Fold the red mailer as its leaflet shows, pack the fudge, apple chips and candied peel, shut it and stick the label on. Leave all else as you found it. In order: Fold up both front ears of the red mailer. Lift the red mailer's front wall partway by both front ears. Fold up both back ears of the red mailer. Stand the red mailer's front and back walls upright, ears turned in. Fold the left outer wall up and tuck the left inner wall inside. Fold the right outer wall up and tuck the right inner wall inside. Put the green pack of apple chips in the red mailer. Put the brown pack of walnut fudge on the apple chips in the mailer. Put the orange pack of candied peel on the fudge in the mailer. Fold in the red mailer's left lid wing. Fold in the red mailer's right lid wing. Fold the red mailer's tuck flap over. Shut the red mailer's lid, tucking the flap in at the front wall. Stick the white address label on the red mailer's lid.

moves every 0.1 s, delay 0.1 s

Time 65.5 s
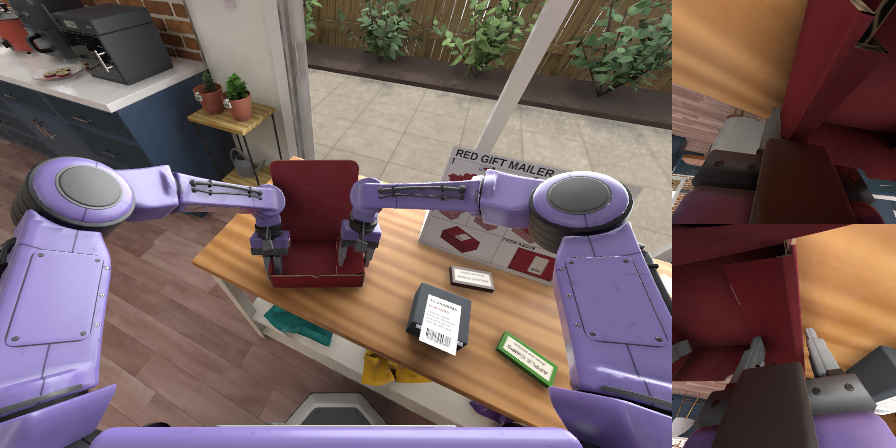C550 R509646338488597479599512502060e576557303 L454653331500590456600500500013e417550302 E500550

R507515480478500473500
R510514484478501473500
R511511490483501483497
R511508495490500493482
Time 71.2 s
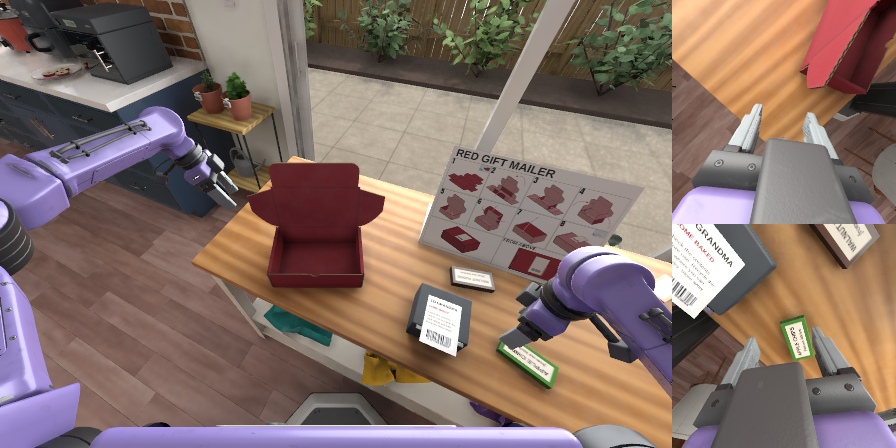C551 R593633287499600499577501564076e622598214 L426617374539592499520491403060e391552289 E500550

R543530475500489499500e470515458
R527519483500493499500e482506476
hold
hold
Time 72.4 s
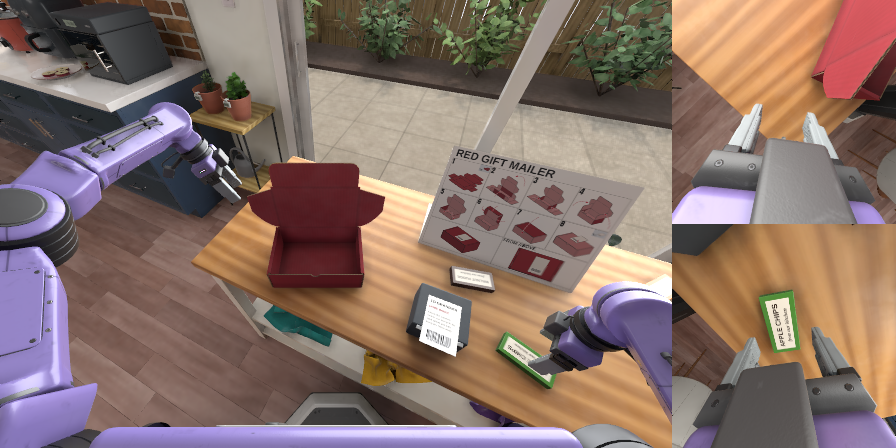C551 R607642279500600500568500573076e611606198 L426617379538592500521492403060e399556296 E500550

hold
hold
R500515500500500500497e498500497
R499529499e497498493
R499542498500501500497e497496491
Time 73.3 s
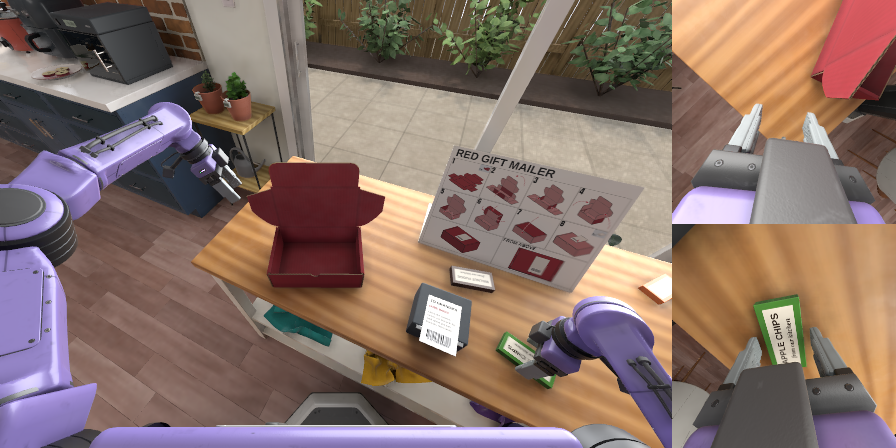C551 R606655279500600500569500572071e610604195 L426617379538592500521492403060e399556296 E500550

R500501500500500500497
hold
R500500500500500500497
hold
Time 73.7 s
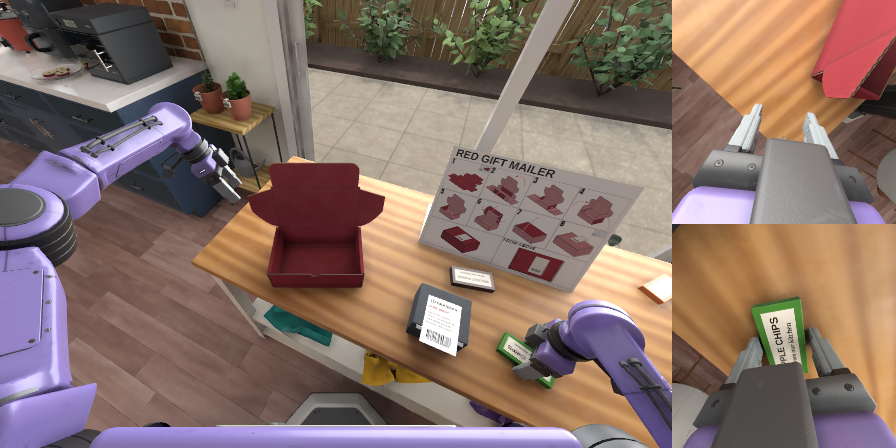C551 R606657279500600500569500572068e611603195 L426617379538592500521492403060e399556296 E500550

R500500500500500500497
hold
R500500499500500500497
hold
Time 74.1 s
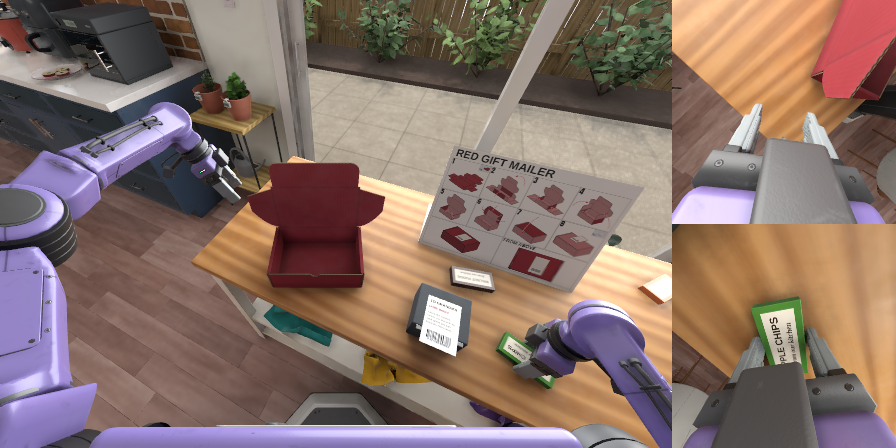C551 R606657279500600500569500572062e611603195 L426617379538592500521492403060e399556296 E500550

R500500500500500500497
hold
R500500500500500500497
R500500500
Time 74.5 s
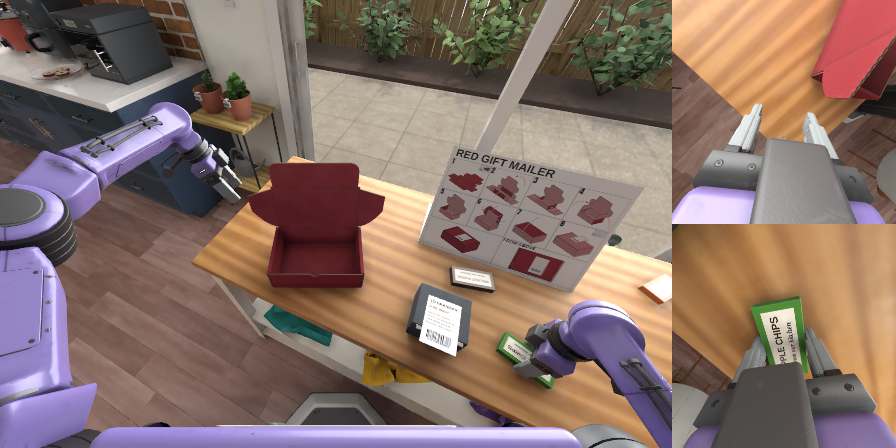C551 R606657279500600500569500572056e610603195 L426617379538592500521492403060e399556296 E500550

R500500500500500500497
hold
hold
R500500500500500500497
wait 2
R500475500500497500500e511481500
R499450500500493500500
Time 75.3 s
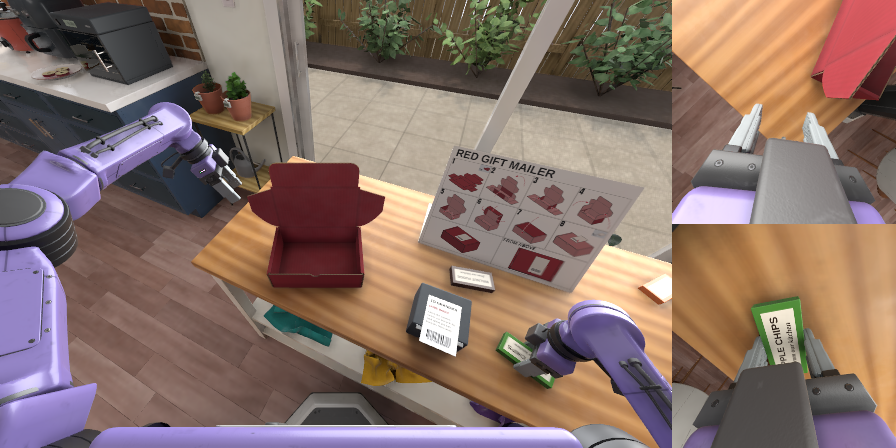C551 R606657279500600500569500572053e611603195 L426617379538592500521492403060e399556296 E500550

R494429503500490500500
R486426507500488500500
R468442517500487500500
R451462526500487500500
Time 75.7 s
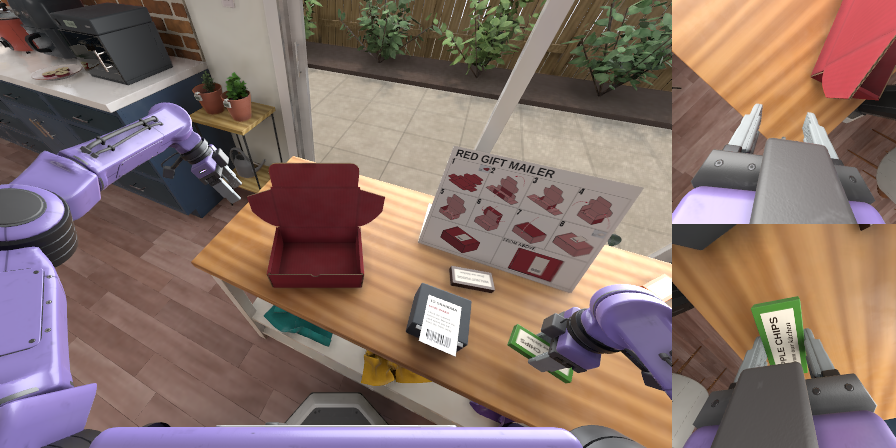C551 R605640280500600500563500578053e616594197 L426617379538592500521492403060e399556296 E500550

R436481534500488500500
R429492537500489501500e529468584
R427498538500489501500
R426499538500489501500
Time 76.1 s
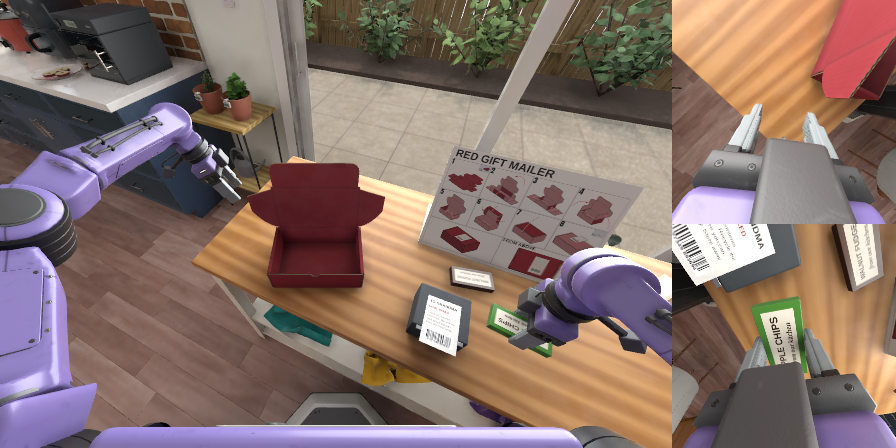C551 R588630289501600500552500586053e627583215 L426617379538592500521492403060e399556296 E500550

R427500538500489500500
R427500538500489500500
R426500539500489501500
R426500539501489501500e456455592
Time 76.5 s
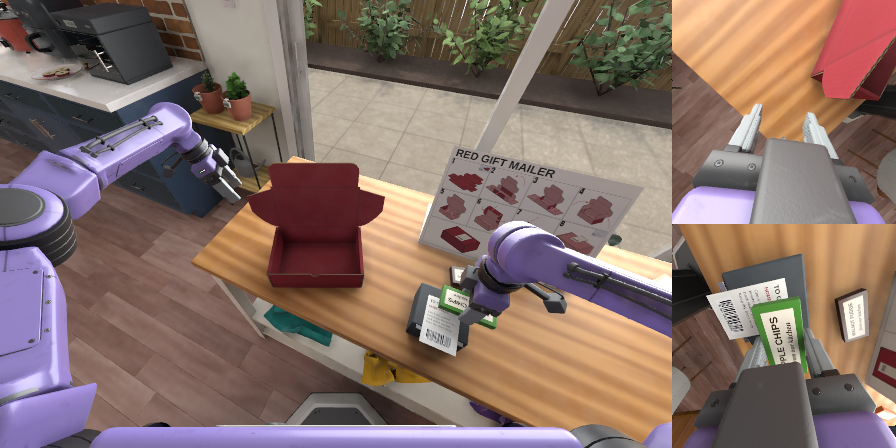C551 R566630301501600499541500591053e629566247 L426617379538592500521492403060e399556296 E500550

R425500539501489501500e448466584
R425500539501489501500e443477575
R425500539501489502500e437485567
R425499539501489502500e435490558
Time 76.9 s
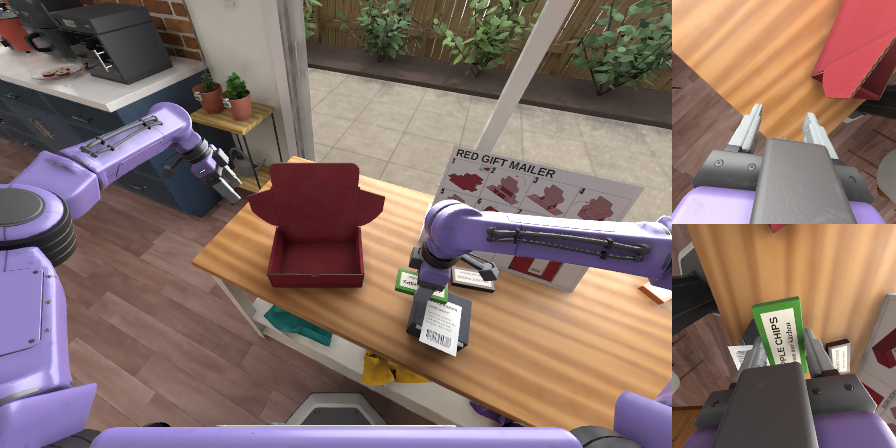C551 R543630313501600499530500595053e614553276 L426617379538592500521492403060e399556295 E500550

R425499540501490502500e433497551
R425499540501489501500e431502545
R425500540501489501500e429507539
R425500539501489501500e427512533
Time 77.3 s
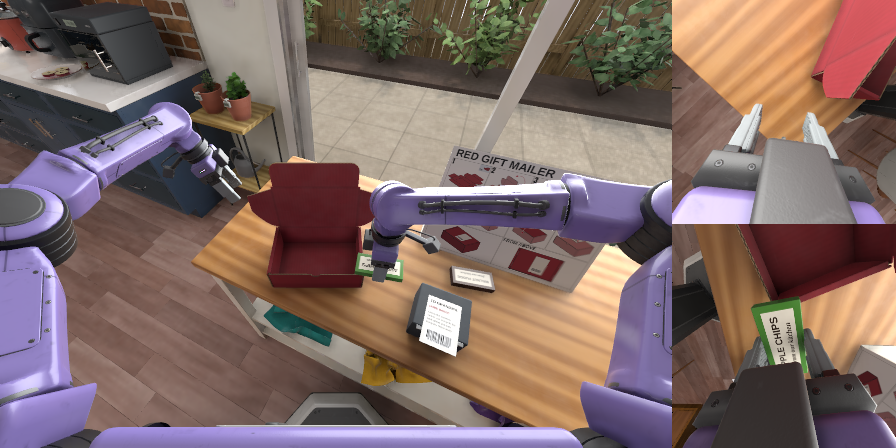C551 R523630324501600499520501598053e593551293 L426617379538592500521492403060e399556295 E500550

R425500539501489501500e426514526
R428502538501490501500e426519520
R438517533501491501500
R453536526501493501500
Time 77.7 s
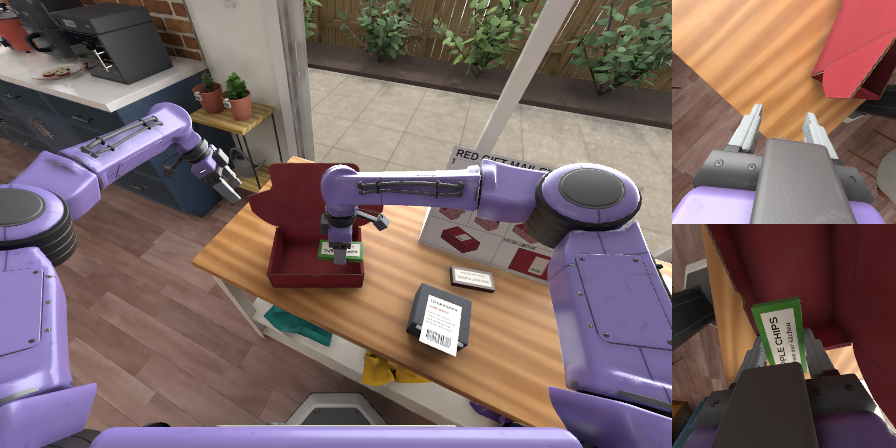C551 R497630337501600499507501600053e570555303 L426617379538592500521492403060e399556295 E500550

R471556516
R486567509e476542504
R496562504
R500548502
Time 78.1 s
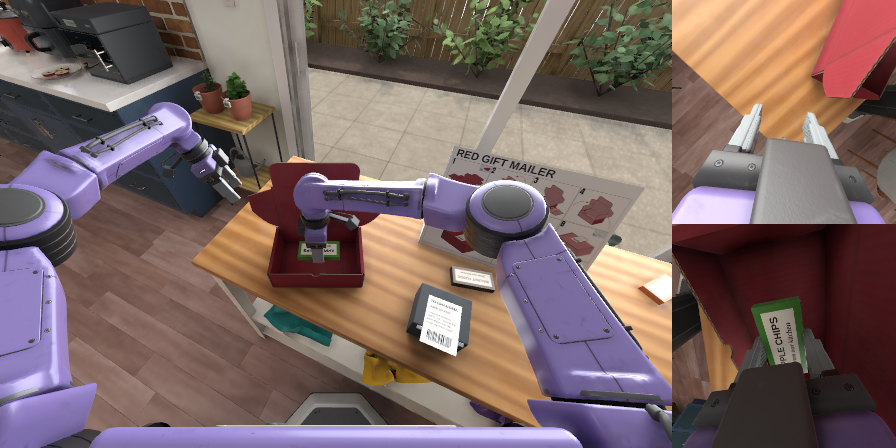C551 R485644344500600499501501600053e555565305 L426617379538592500521492403060e399556295 E500550

R501528502
R501514501
hold
hold
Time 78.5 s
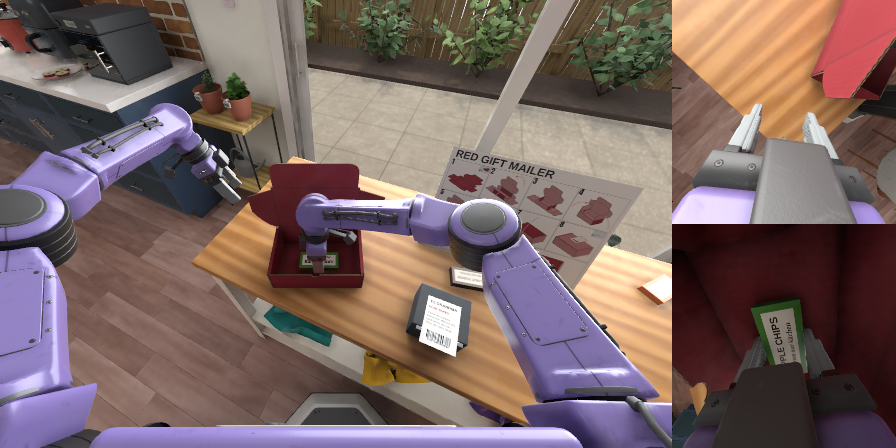C551 R484656344500600500501500600053e553573305 L426618379538592500521492403060e399556296 E500550

hold
R501501500500500500518
hold
hold
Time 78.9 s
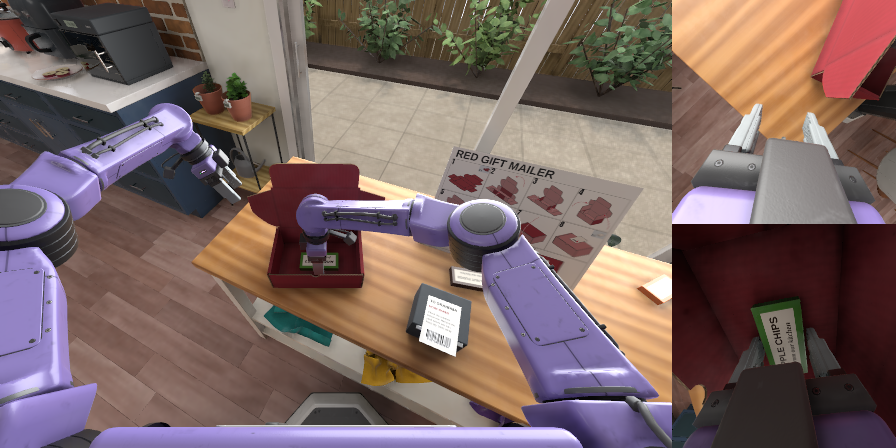C551 R485657344500600500501500600071e553573306 L426618379538592500521492403060e399556296 E500550

hold
R500487499
R500466499500501500500
R500444498500502500500e509469500
R500432497500503500500e511463498
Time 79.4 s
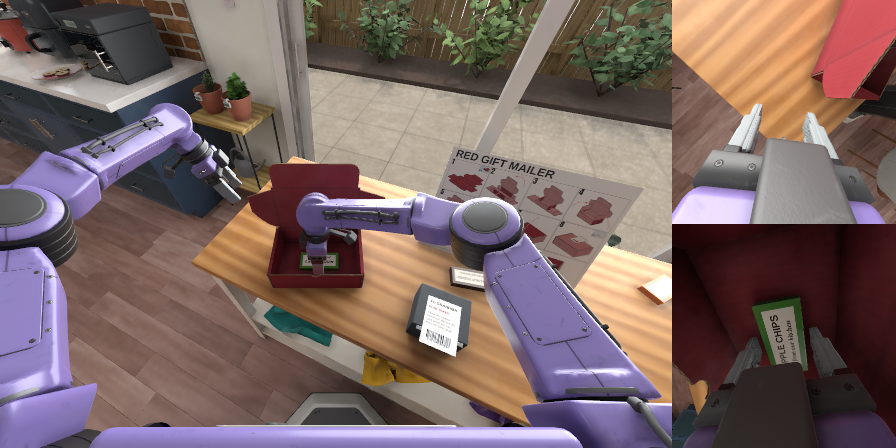C551 R485654344500600500501500600071e554571305 L426618379538592500521492403060e399556295 E500550

R510434495500504500500e518463497
R525443494500504500500e531466495
R545460493e546472493
R560477493500503500500e557481490
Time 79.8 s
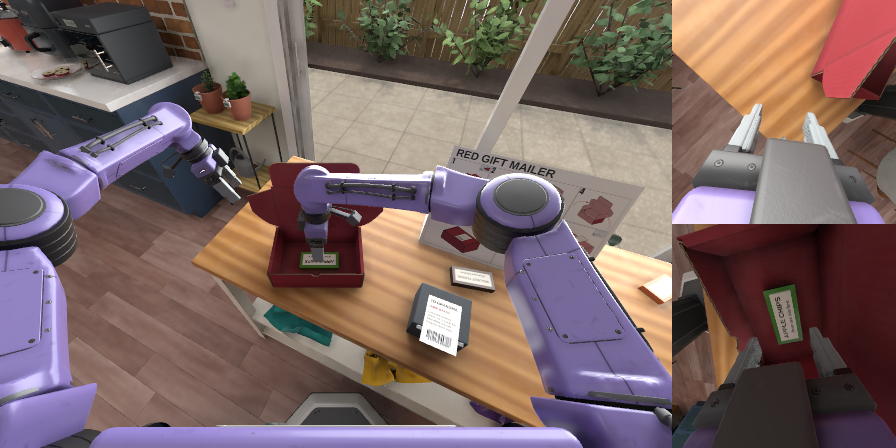C551 R487633343500600500505500600071e560559305 L426617379538592500521492403060e399556296 E500550

R569490492499503500500e563488486
R573497492499504500500e564494482
R574499491e563497478
R574500491499503499500e563500473
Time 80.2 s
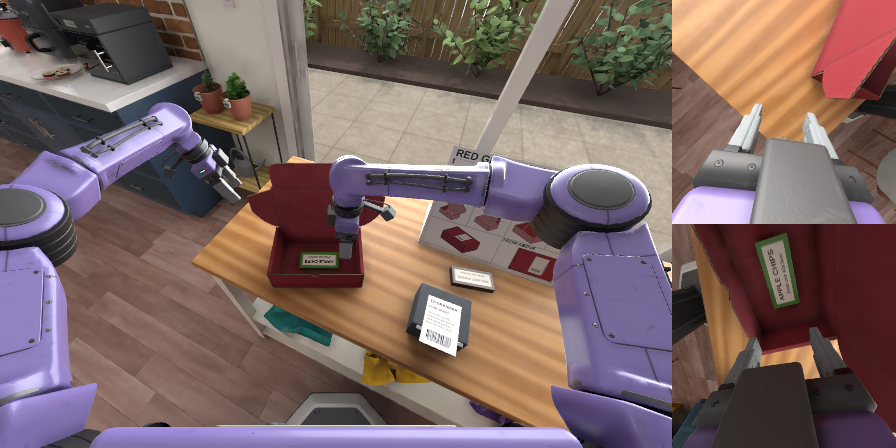C551 R506628341499600500508500600071e578554301 L426617379538592500521492403060e399556296 E500550

R574501491499503499500e561502469
R574501491499503499500e557504466
R575501491500503499500e553504463
R575501491500503499500e551506459
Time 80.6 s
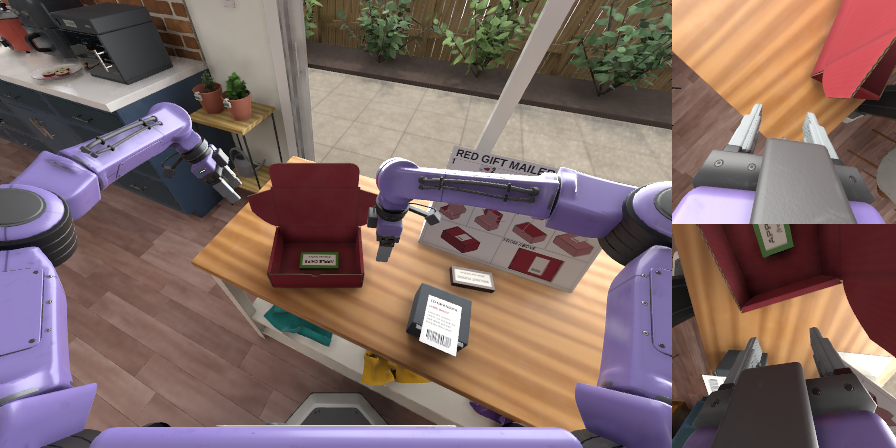C551 R526627338500600500511500599071e597554292 L426617379538592500521492403060e399556296 E500550

R575501491500503500500e547508457
R575501491499503500500e544512455
R574502491499503500500e539514455
R574505491499503499500e535515454
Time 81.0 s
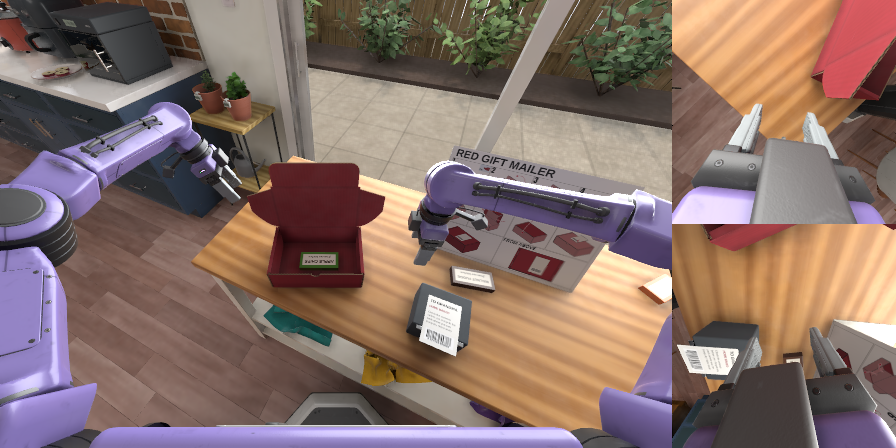C551 R552627335499600501514499599071e612556279 L426617379538592500521492403060e399556296 E500550

R573511491500504499503e530516455
R571519491e524519460
R567529492500504499500
R563538492
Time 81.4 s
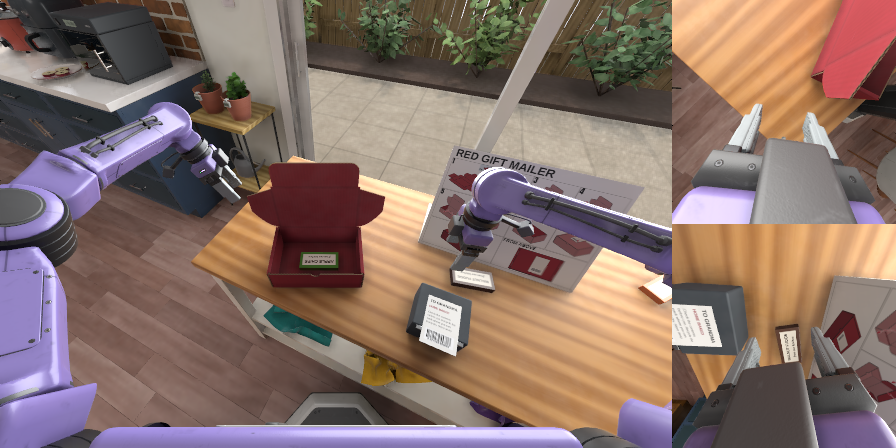C551 R575630333499600501518500598074e623561265 L426617379538592500521492403060e399556296 E500550

R551536493499503499500
R532524495
R515512497
hold
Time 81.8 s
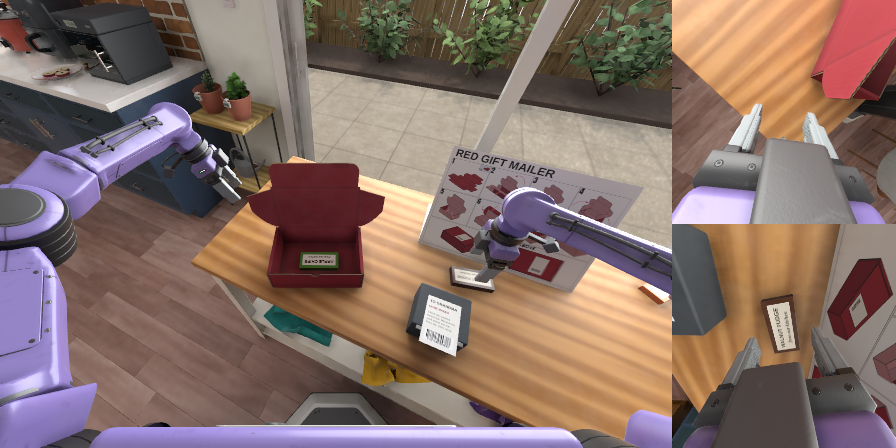C551 R591641330500600500521500598074e626566257 L426617379538592500521492403060e399556296 E500550

R501500500
hold
hold
hold
hold
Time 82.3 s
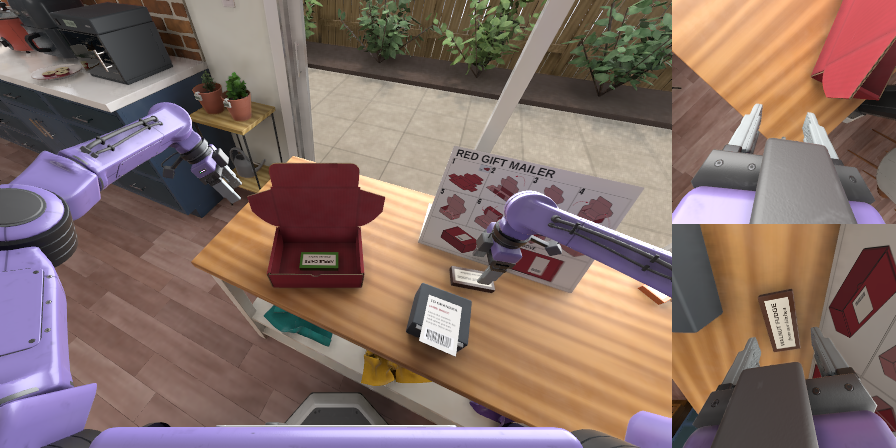C551 R593641330500600500521500598074e627567256 L426617379538592500521492403060e399556296 E500550

R499499501
hold
hold
hold
R499515499501500501497
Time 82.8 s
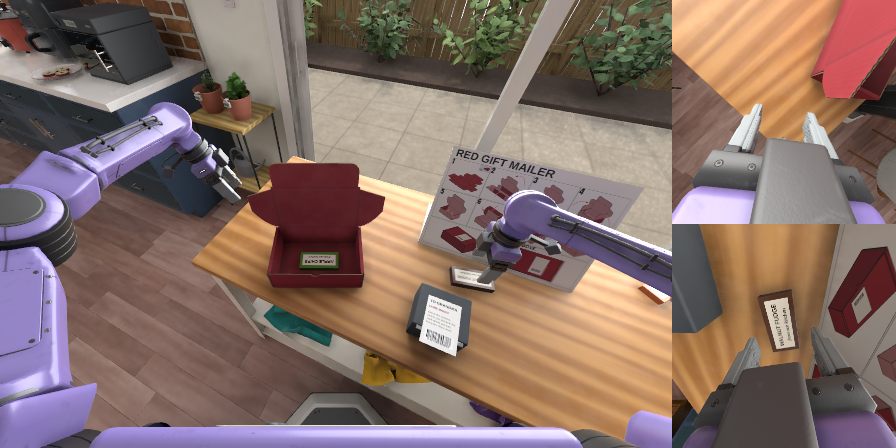C551 R593641330500600500521500598074e627567256 L426617379538592500521492403060e399556296 E500550

R498530498
R498544497
R498547497
R498535498
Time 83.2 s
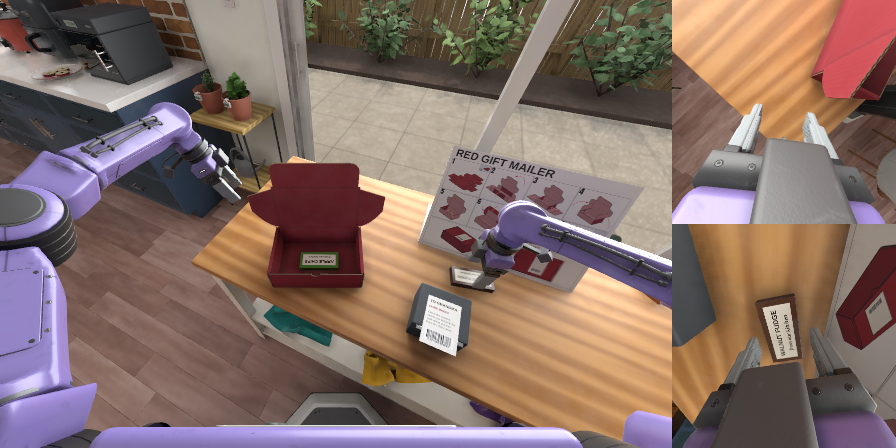C551 R592650330500600500521500598071e626568258 L426617379538592500521492403060e399556296 E500550

hold
hold
R499501500500500500497
hold
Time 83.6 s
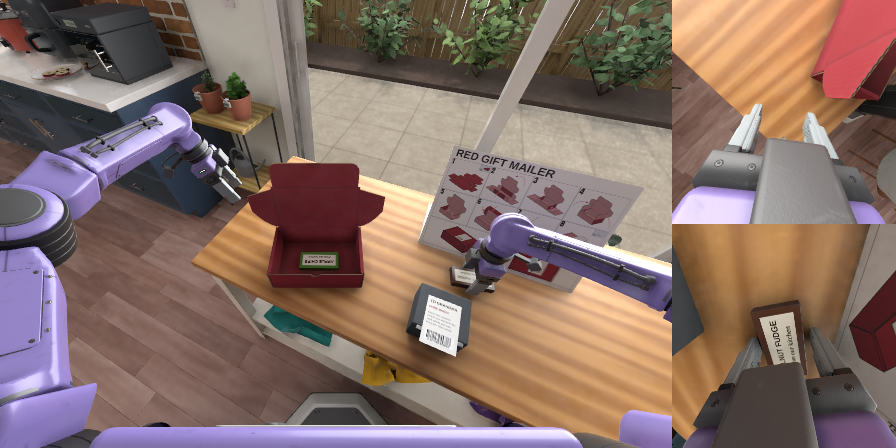C551 R592657330500600500521500598071e625569260 L426617379538592500521492403060e399556296 E500550

R500500500
R500500500500500500497
hold
R500500499500500500497
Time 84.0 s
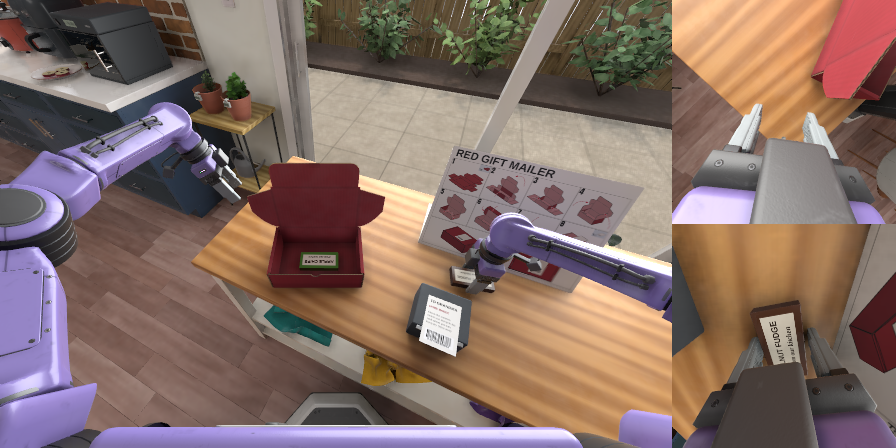C551 R592657330500600500521500598065e625569260 L426617379538592500521492403060e399556295 E500550

hold
R500500500500500500497
hold
R500500500500500500497
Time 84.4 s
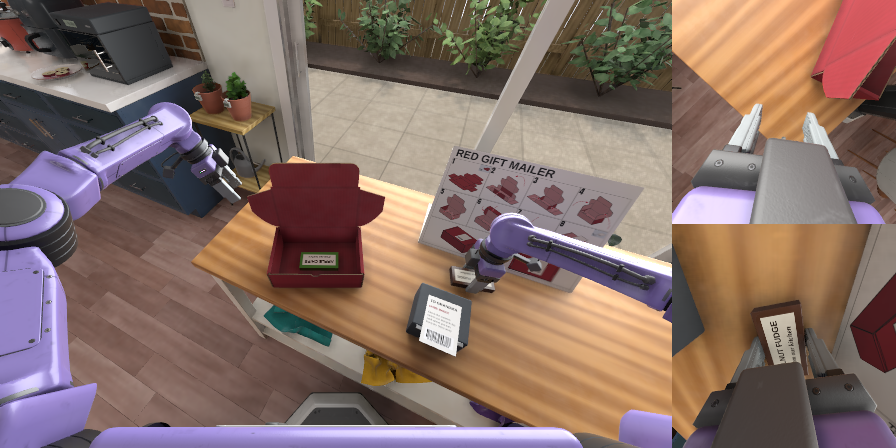C551 R592657330500600500521500598059e625569260 L426617379538592500521492403060e399556296 E500550

hold
R500500500500500500497
hold
R500500500500500500497
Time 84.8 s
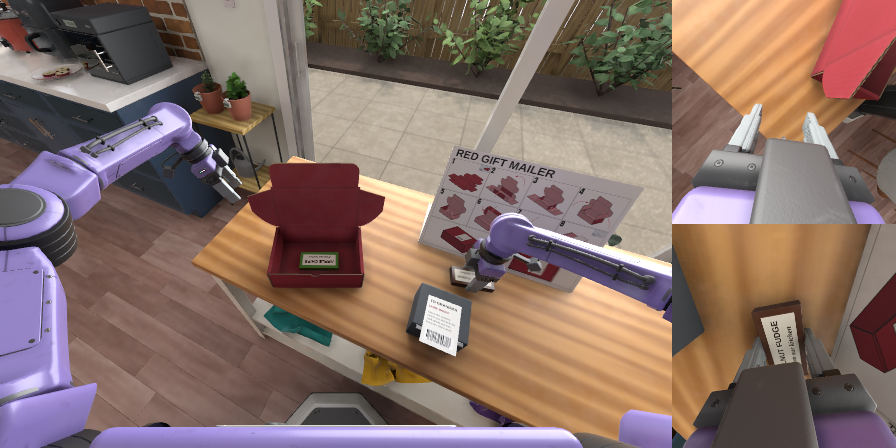C551 R592657330500600500521500598054e625569260 L426617379538592500521492403060e399556296 E500550

hold
hold
R500500500500500500497
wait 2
R500474500500499500500
R499448500500498500500e506493484
R492426501501496500500e505490485
R482423502500496500500e502488493
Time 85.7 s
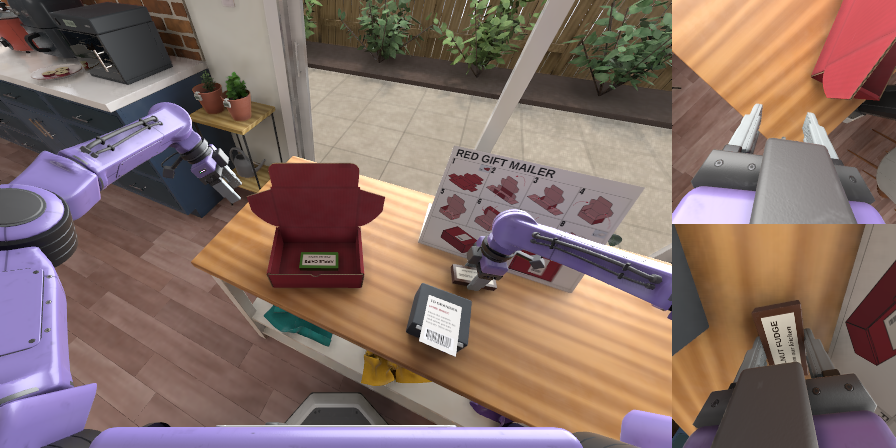C551 R592652329500600500521500598053e626568258 L426617379538592500521492403060e399556295 E500550

R461440505500495500500
R441462508500496500500
R425482510500495500500
R418493511500496500500
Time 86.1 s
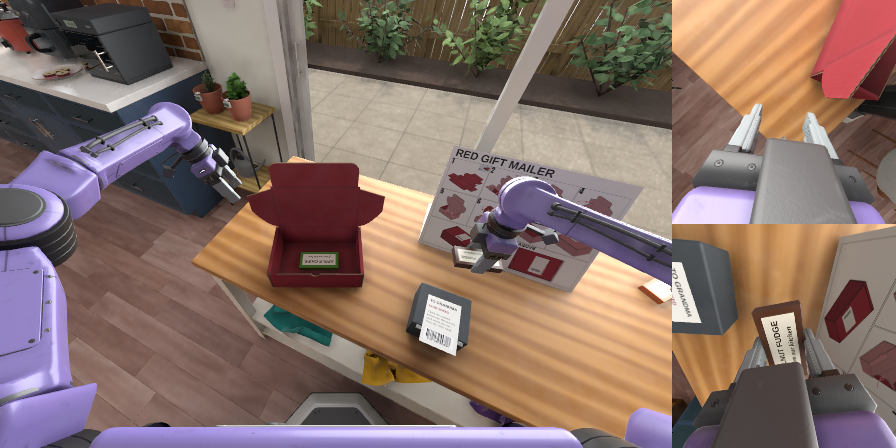C551 R582631331499600501516499599053e625564260 L426617379538592500521492403060e399556296 E500550

R416497511500496500500e464485555
R415499510500496500500
R415500510500496500500
R414500510500496501500e447491551
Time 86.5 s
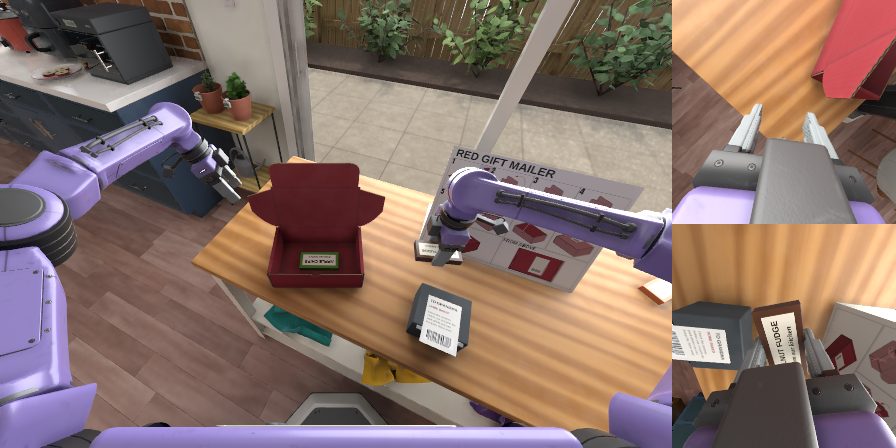C551 R557630335500600500512500599053e615558276 L426617379538592500521492403060e399556296 E500550

R414500511500496501500e443493547
R414499511e439497543
R414499511500497501500e434498539
R414499511501497501500e430500534
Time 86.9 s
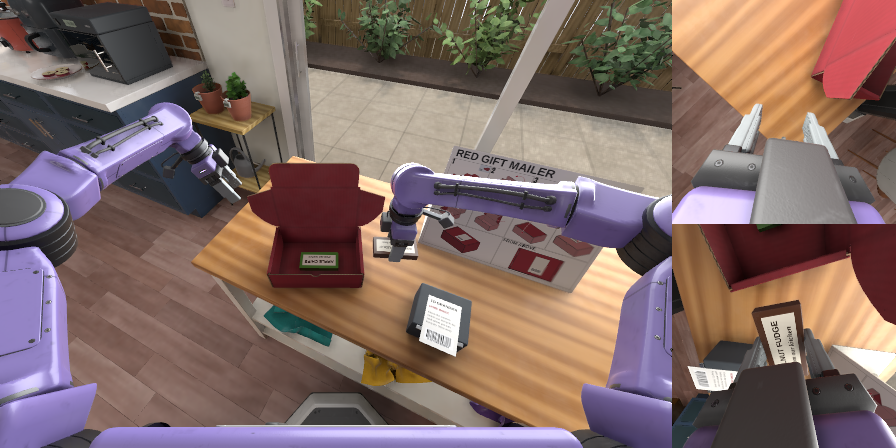C551 R531630338500600500507500600053e598555292 L426617379538592500521492403060e399556295 E500550

R414500510501496501500e426502529
R414501511501496501500e425506523
R419508510501496501500e425513518
R427519509e431520512
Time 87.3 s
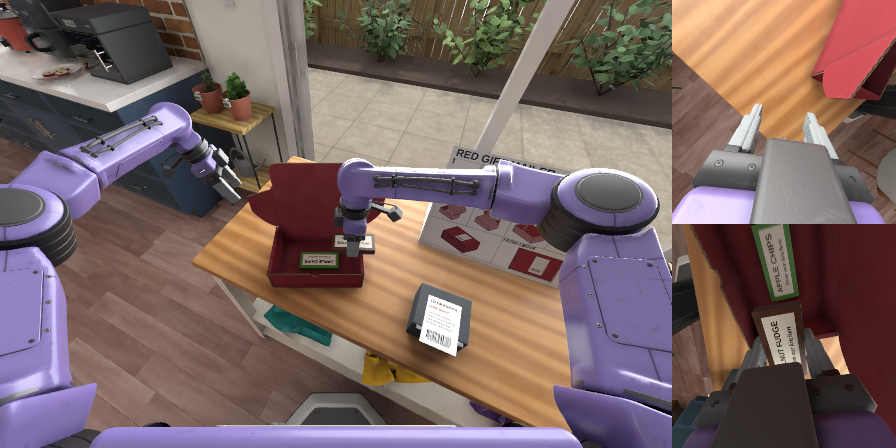C551 R504630342500600500504500600053e575555302 L426617379538592500521492403060e399556295 E500550

R449541506501498501500e447529508
R471558504e465536505
R490560502e483536503
R498549501
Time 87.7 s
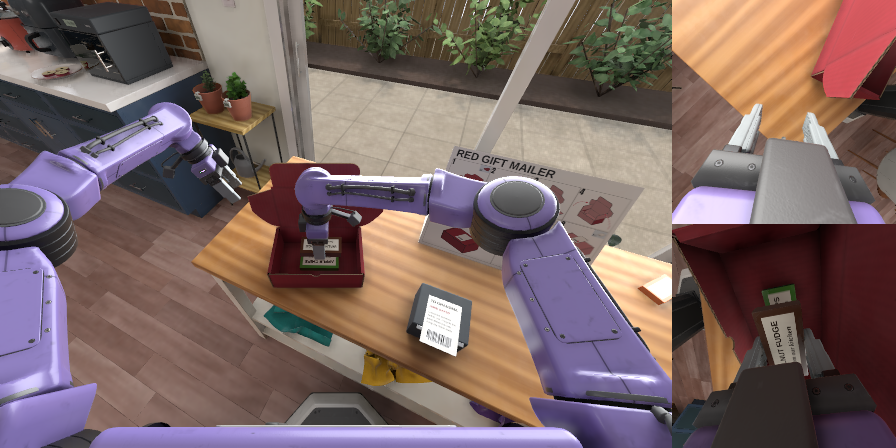C551 R486640344500600500501500600053e557563305 L426617379538592500521492403060e399556296 E500550

R501529501
hold
hold
R501501500500500500500
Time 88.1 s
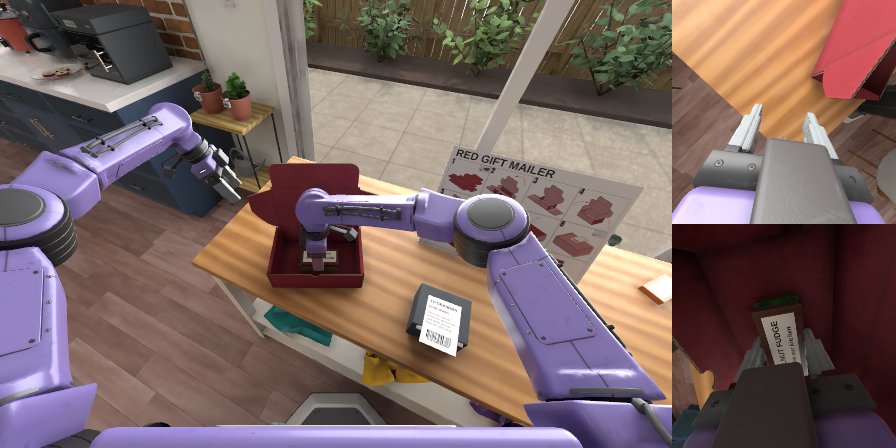C551 R484652344499600500501500600053e554570305 L426618379538592500521492403060e399556295 E500550

R501501500
hold
R500501500500500500517
R500501500
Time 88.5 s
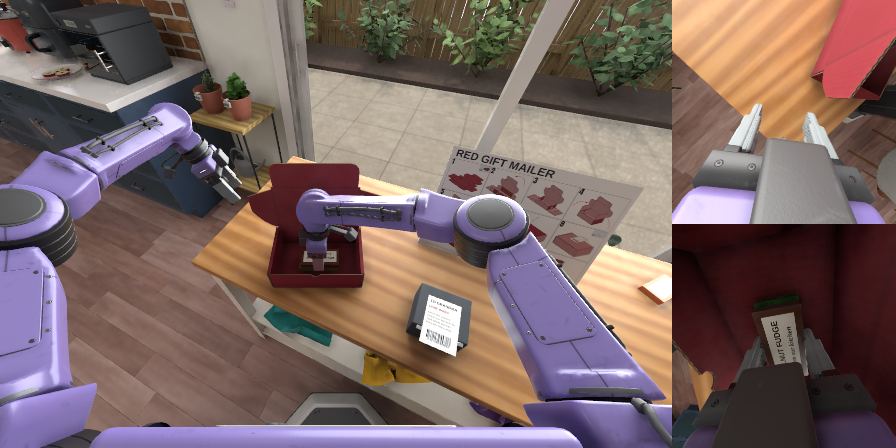C551 R485652344499600500501500600053e555571306 L426618379538592500521492403060e399556296 E500550

hold
hold
R500486499
R500460498
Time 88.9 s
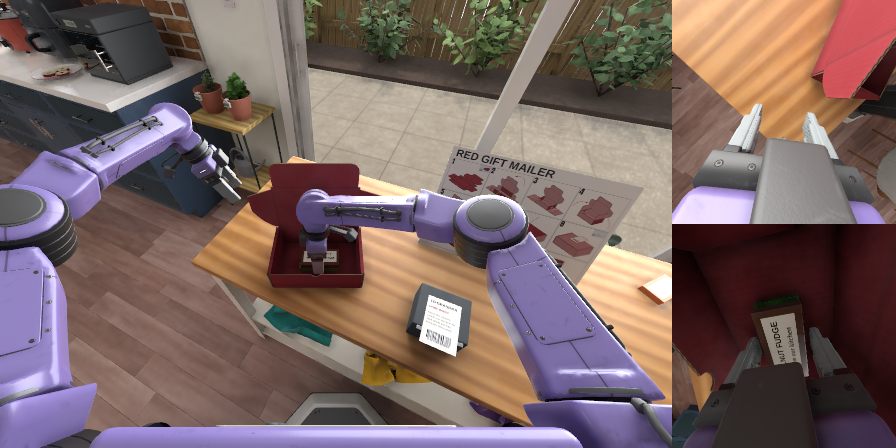C551 R485653344499600500501500600070e554571306 L426618379538592500521492403060e399556296 E500550

R506437496500501500500e515463498
R516426494500504500500e526455495
R534437490500509500500e542460492
R556458488500515500500e558467488
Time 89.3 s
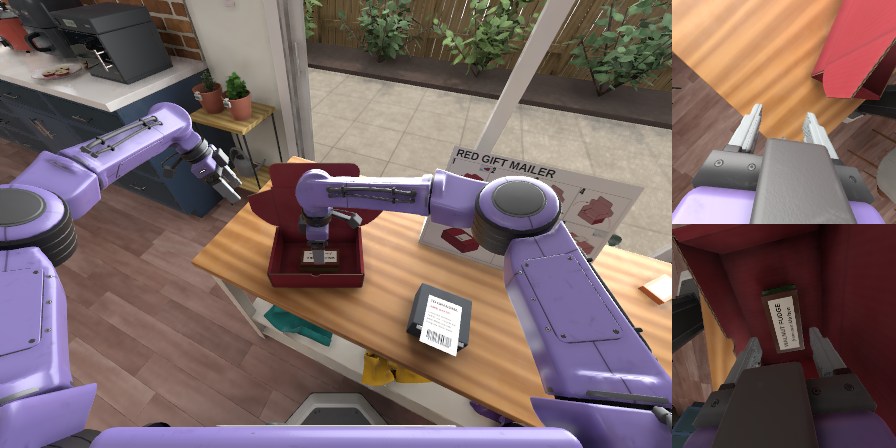C551 R487635343499600501503499600070e558561305 L426617379538592500521492403060e399556296 E500550

R574478486499520500500e569476483
R585491485499523500500e575483477
R588496485499524500500e574487471
R588498484499525500500e573490464
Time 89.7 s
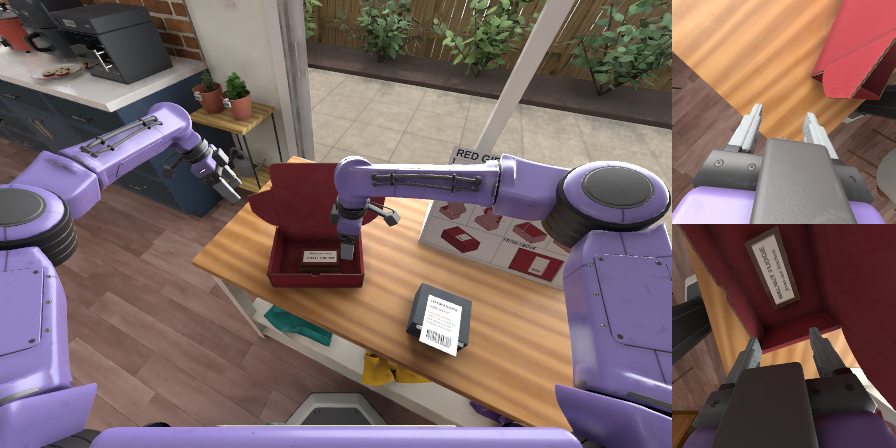C551 R509627339499600501523499597070e578552300 L426617379538592500521492403060e399556295 E500550

R588499483500525500500e569495459
R588500482500526500500e568500452
R588501481501527500500e566506446
R588501481503529501500e563513439
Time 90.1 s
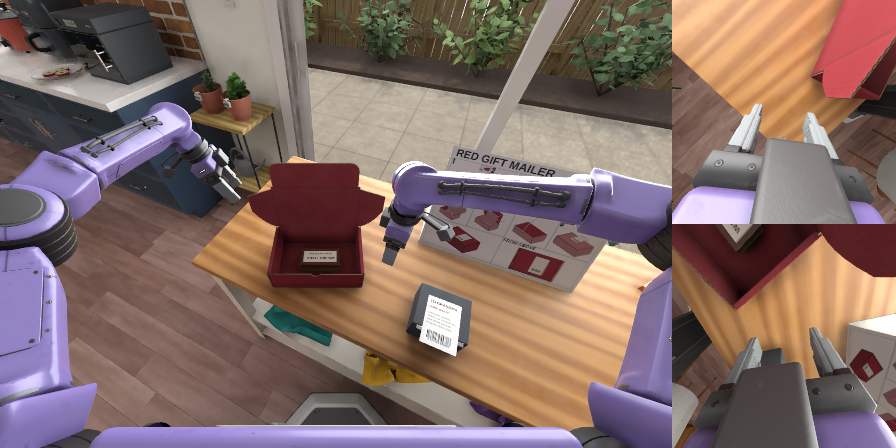C551 R536626334499600502548499587070e601550288 L426617379538592500521492403060e399556296 E500550

R587502480504530501500e559519433
R587502478505531501500
R586503477506531501500
R586503477506532501500
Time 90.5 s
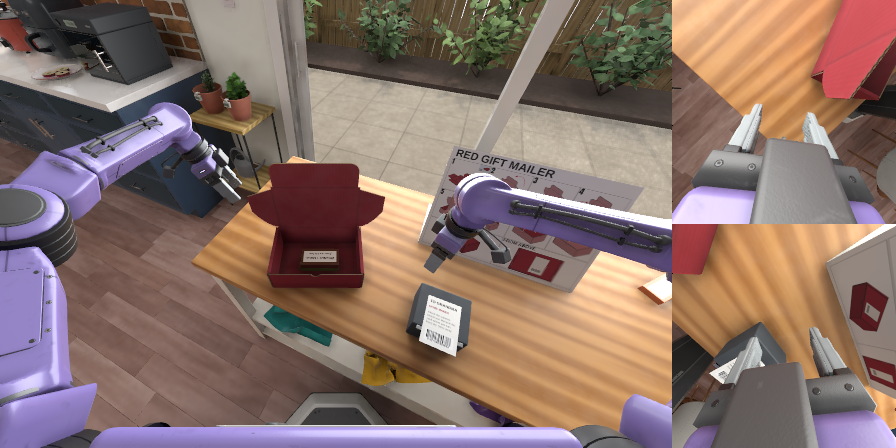C551 R563627328498600507574496568070e620555268 L426617379538592500521492403060e399556296 E500550

R586504477506532502500
R586504478506532502500
R587504478507532502500
R587504477507532501500
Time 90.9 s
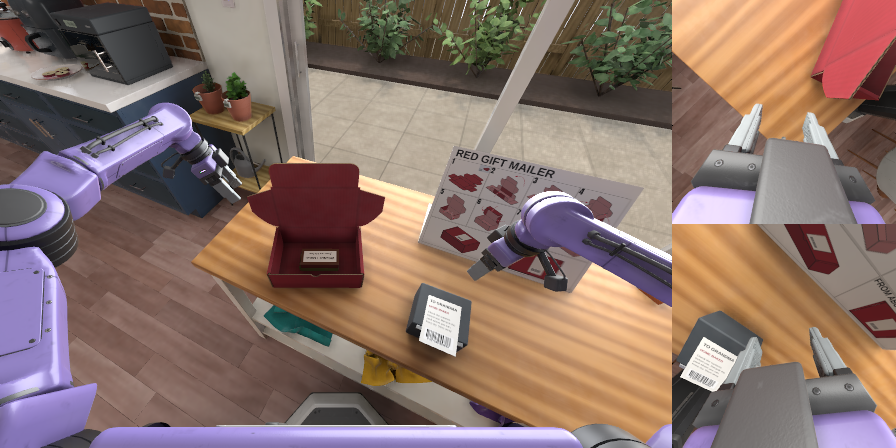C551 R590628321499599515592495539070e630569242 L426618379538592500521492403060e399556296 E500550

R588504477507533501500
R588504476506533501500
R589504477506533501500
R590505478507533500500
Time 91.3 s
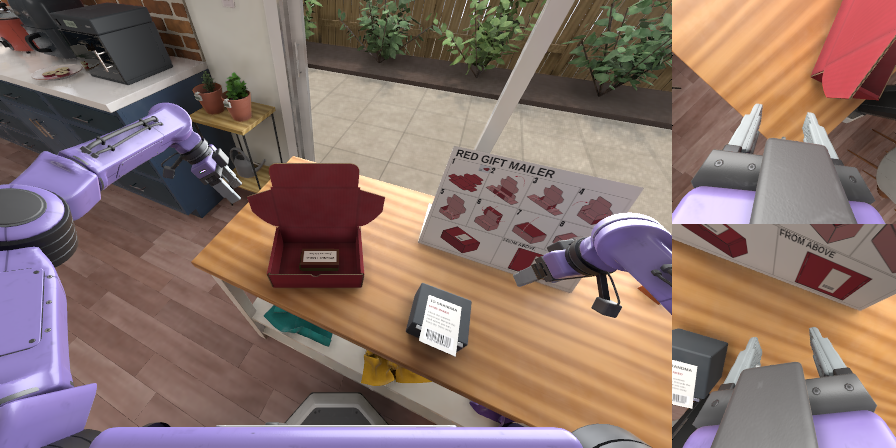C551 R616629315504597522600495505070e628584222 L426617379538592500521492403060e399556296 E500550

R591506482508533499500
R592507486509534498500
R593508491509534497505
R594509497510535495500e499506503
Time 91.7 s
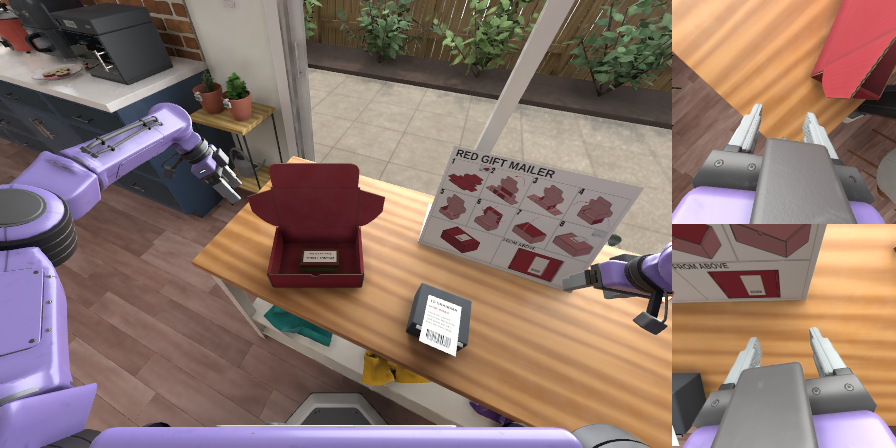C551 R644630309513595528595497469070e624591213 L426617379538592500521492403060e399556296 E500550

R594510503511535493500e503502511
R593511509512535491500e506498519
R593513513512535489500e510489528
R592514518513535487500e512480536
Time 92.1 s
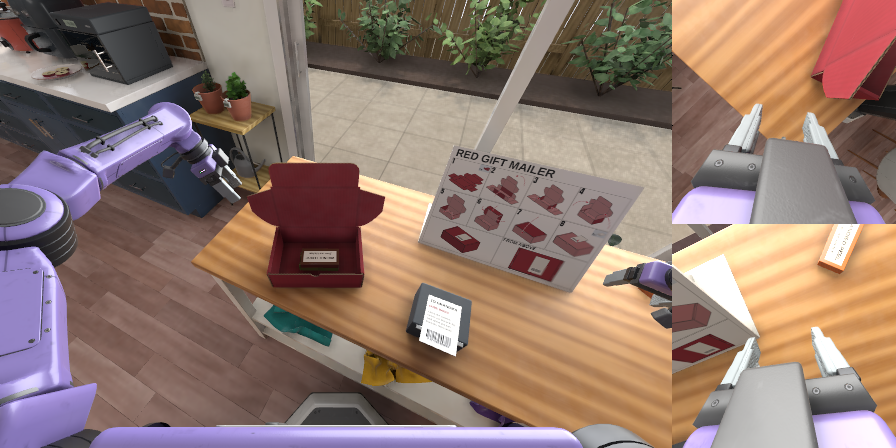C551 R673633310529591531577497436075e625591215 L426617379538592500521492403060e399556296 E500550

R589514520512534486500e513470545
R583514520512532486500e512455553
R575510517510528487500
R554503511508519489500
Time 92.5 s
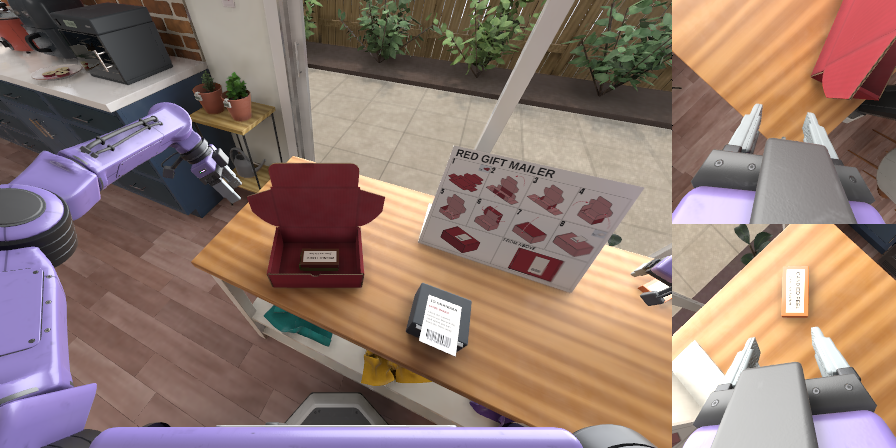C551 R700639317551582527549498413075e629583228 L426617379538592500521492403060e399556296 E500550

R532498506505511493500
hold
hold
hold
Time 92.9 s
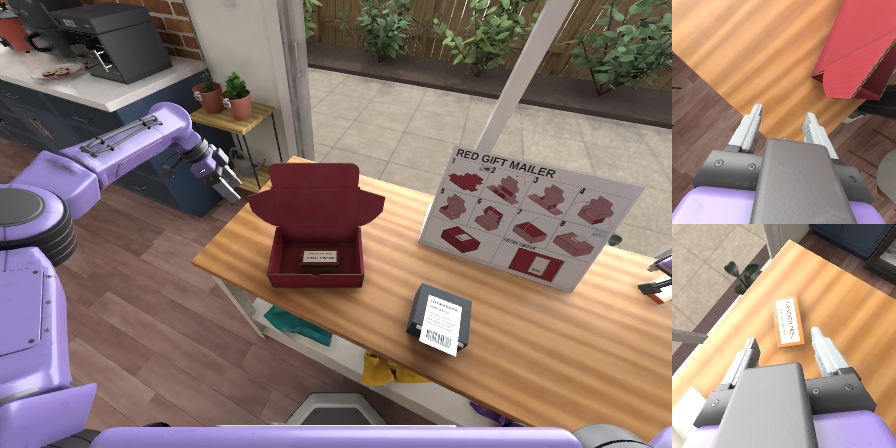C551 R710639319560577524537500407075e630572241 L426617379538592500521492403060e399556295 E500550

R502501500500500500497
R506510501
R513519501500500500497
R518527502
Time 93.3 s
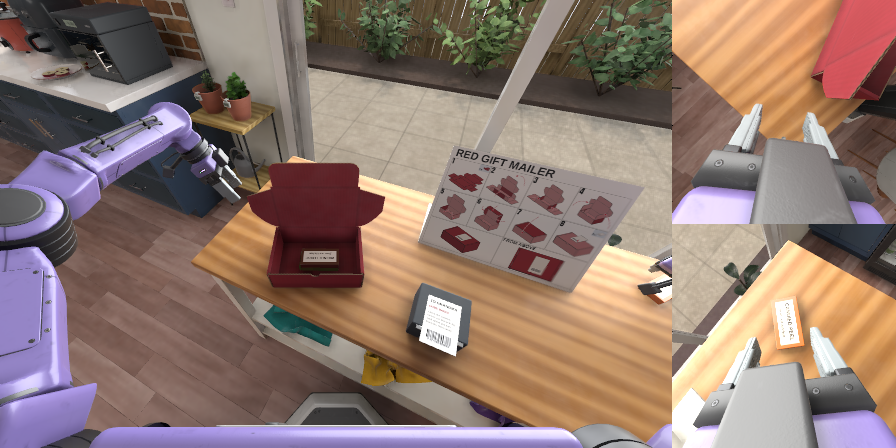C551 R711641319560577524537500407069e630571242 L426617379538592500521492403060e399556296 E500550

R521529504500501499500
R521529506
R519529507
R513524505
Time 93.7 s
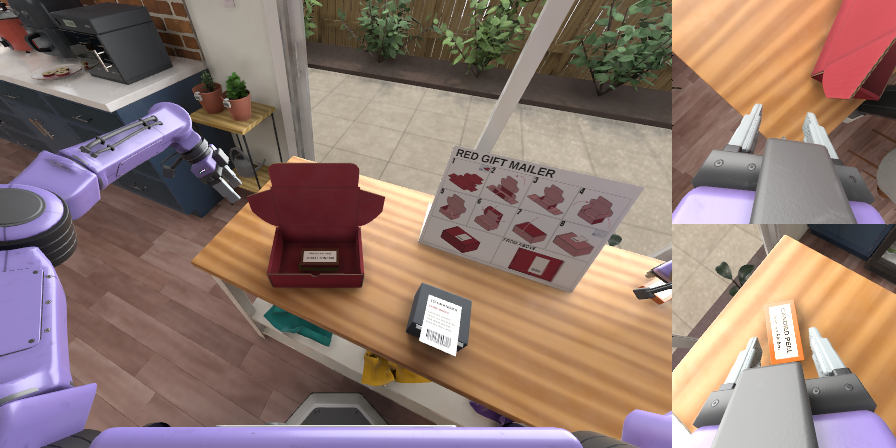C551 R718649320560576523536500407069e627571256 L426617379538592500521492403060e399556295 E500550

R507516502
hold
R501502499500500500497
hold
